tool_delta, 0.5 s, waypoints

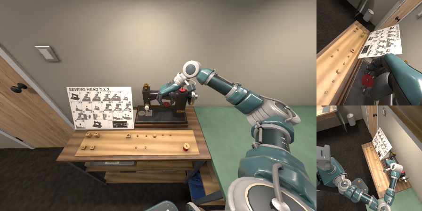R 42 399 432, -1 100 2, -100 -1 3, 27, tips 15 23 125, 24 64 126, 7 67 126, -10 42 57, -22 42 52. Base. Head -21 44. Camera 652, 0 69 72, 100 0 0

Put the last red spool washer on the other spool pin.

R400489412502502542485t500507498i499495499m500497498r500500500l501499501 B500500500
